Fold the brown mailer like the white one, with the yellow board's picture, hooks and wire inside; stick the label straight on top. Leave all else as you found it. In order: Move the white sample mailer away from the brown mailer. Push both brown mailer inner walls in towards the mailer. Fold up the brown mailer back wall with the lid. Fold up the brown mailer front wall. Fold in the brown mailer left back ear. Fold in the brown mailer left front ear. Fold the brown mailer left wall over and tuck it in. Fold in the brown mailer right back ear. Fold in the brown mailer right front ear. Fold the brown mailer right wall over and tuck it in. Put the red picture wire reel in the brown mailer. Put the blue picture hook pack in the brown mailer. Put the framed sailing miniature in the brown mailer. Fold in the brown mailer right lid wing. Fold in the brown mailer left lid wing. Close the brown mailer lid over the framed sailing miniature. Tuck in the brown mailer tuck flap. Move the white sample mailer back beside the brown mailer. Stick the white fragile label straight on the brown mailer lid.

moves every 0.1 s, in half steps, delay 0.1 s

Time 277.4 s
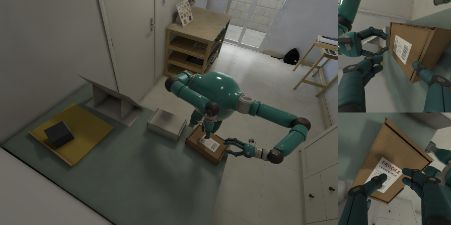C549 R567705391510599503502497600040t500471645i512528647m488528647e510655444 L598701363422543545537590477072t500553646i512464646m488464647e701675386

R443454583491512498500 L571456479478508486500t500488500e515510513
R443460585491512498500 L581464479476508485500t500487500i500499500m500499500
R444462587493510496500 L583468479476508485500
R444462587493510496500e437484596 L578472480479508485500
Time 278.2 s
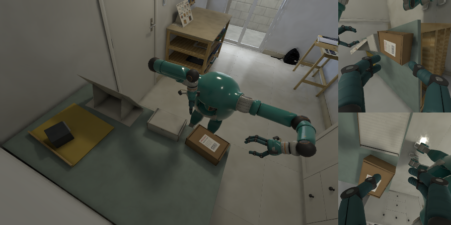C549 R545689424513598488517509598059t500461645i512538647m488538646e485649478 L621691356433564537546575453061t500539646i512462647m488462647e705677390

R498500499
hold
hold
R500500500500502500500
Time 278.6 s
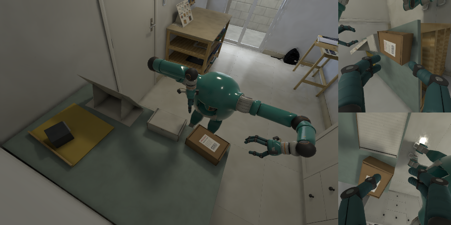C549 R545688424513599489517509598059t500461645i512538647m488538646e484649480 L621691356433564538546575453061t500539646i512462647m488462647e705677390

L500500500
L499500502
hold
hold
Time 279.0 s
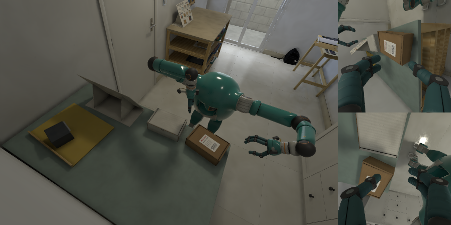C549 R545688424513599489518509598059t500461645i512538647m488538646e484649480 L621691357433564538546575453061t500539646i512462647m488462647e705677390

hold
hold
hold
hold
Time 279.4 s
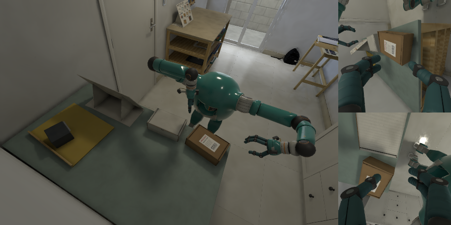C549 R545688424513599489518509598059t500461645i512538647m488538646e484649480 L621691357433564538546575453061t500539646i512462647m488462647e705677390

hold
hold
hold
hold
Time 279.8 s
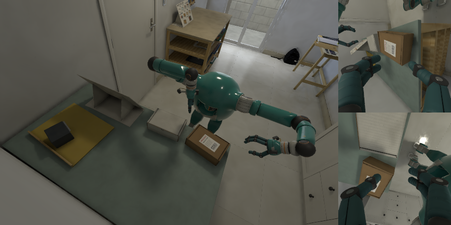C549 R545688424513599489518509598059t500461645i512538647m488538646e484649480 L621691357433564538546575453061t500539646i512462647m488462647e705677390

done
